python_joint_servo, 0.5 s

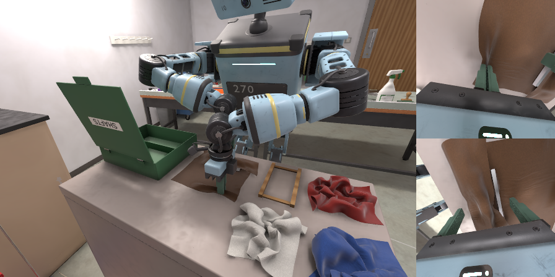R joints 117 15 -113 114 82 -69 10, 369 -28 28, 0 0 -100, 100 0 0, 102. L joints 109 11 -103 79 86 -75 -22, 525 25 13, 0 0 -100, -100 1 0, 2. Torso joints 417. Base. Camera 946 226 420, -78 -44 -44, -47 88 -5
right.servo_j([2.050, 0.269, -1.968, 1.996, 1.434, -1.206, 0.176])
right.gripper.move(0.102)
left.servo_j([1.894, 0.199, -1.790, 1.376, 1.497, -1.312, -0.382])
left.gripper.move(0.002)
torso.move(0.417)
base.move(0.000, 0.000, 0.000)

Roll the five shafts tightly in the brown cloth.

right.servo_j([2.026, 0.260, -1.982, 1.986, 1.406, -1.196, 0.186])
right.gripper.move(0.095)
left.gripper.move(0.005)
